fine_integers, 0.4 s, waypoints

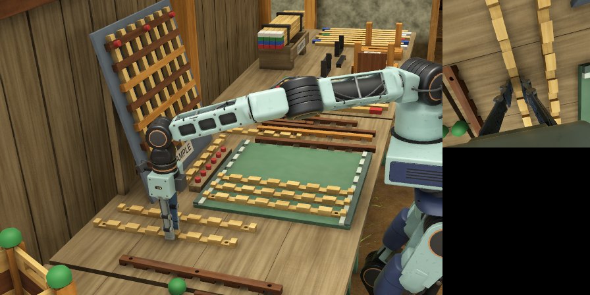R 622 346 24, -1 0 -100, 2 -100 0, 21. Base. Camera -4 1531 873, 33 -84 -42, -94 -34 -6
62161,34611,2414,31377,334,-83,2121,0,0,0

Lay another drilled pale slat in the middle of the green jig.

61348,34175,7070,31382,335,-75,1110,-13,15,0
